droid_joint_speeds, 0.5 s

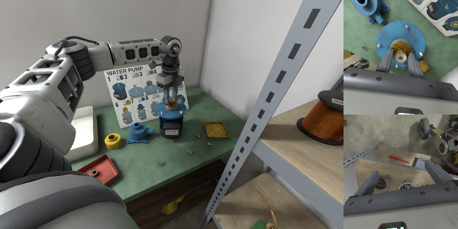R joints 45 135 -119 133 67 -24 3, 13 -457 46, 0 0 -100, 0 100 0, 110. L joints 97 59 -97 81 -86 90 108, 496 374 198, 0 0 -100, 100 -8 0, 36. Torso joints 433. Base. Head 39 39. Camera 107 54 518, 60 49 -63, 63 -78 0

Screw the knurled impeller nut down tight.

[0.00, 0.00, 0.00, 0.00, 0.00, 0.00, 0.00, 0.00, -0.02, -0.01, 0.02, -0.02, 0.00, 0.01, 0.90, 1.00, 0.001, 0.000, 0.000, 0.000, 0.00, 0.00]
